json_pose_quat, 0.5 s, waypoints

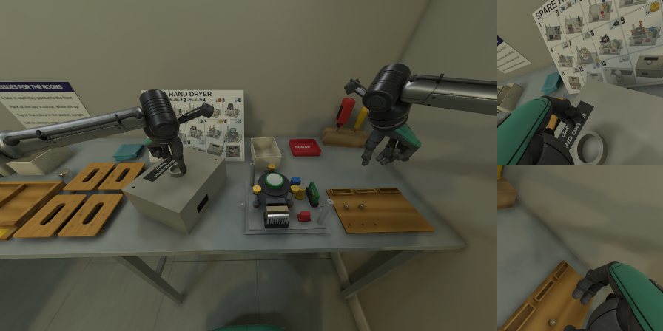R 482 -359 197, 0 0 -100, 15 -99 0, 34, tips 15 22 124, 23 71 125, 7 72 126, -10 40 66, -21 39 60. L 534 200 159, 0 0 -100, -81 -59 0, 71, tips 16 -4 124, 24 -90 125, 6 -90 125, -10 -40 66, -22 -39 60. Base. Camera 143 -2 483, 75 -3 -66, -3 -100 0
{"right": {"position": [0.482, -0.359, 0.197], "rotation": [0.001, -0.997, -0.077, 0.001], "gripper": 0.034, "thumb": [0.015, 0.022, 0.124], "index": [0.023, 0.071, 0.125], "middle": [0.007, 0.072, 0.126], "ring": [-0.010, 0.040, 0.066], "little": [-0.021, 0.039, 0.060]}, "left": {"position": [0.534, 0.200, 0.159], "rotation": [0.001, -0.892, 0.453, -0.001], "gripper": 0.071, "thumb": [0.016, -0.004, 0.124], "index": [0.024, -0.090, 0.125], "middle": [0.006, -0.090, 0.125], "ring": [-0.010, -0.040, 0.066], "little": [-0.022, -0.039, 0.060]}, "base": [0.000, 0.000, 0.000]}

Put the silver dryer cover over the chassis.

{"right": {"position": [0.483, -0.360, 0.196], "gripper": 0.035}, "left": {"position": [0.536, 0.210, 0.157], "rotation": [-0.003, -0.893, 0.450, 0.003], "gripper": 0.070, "thumb": [0.015, -0.006, 0.124], "index": [0.024, -0.088, 0.125], "middle": [0.006, -0.089, 0.125], "ring": [-0.010, -0.040, 0.067], "little": [-0.022, -0.039, 0.061]}}
